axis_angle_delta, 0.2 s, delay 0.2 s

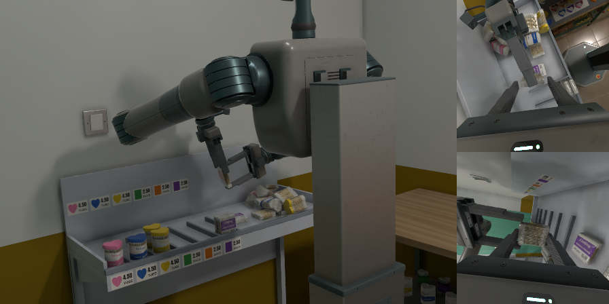R 587 -95 174, 1 97 -26, 0 -26 -97, 74. L 588 -75 211, -1 -29 -96, -96 26 -6, 78. Base. Camera -991 999 630, 80 -56 -19, -58 -81 -5

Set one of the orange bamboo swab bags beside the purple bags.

right position: 0.0 0.0 0.0; gripper: 7.2
left position: 0.0 -0.3 -1.2; rotation: -0.99 0.12 -0.05 0.5; gripper: 6.3
base: 0.0 0.0 0.0
